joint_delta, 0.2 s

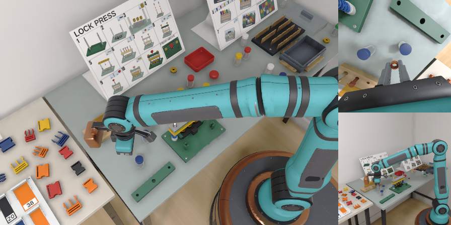R joints -21 3 110 0 67 -4, 623 221 55, 0 0 -100, -43 90 0, 20. Camera 304 525 949, 26 -47 -84, -88 -48 0

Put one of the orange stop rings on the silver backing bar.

R522449493500558486480
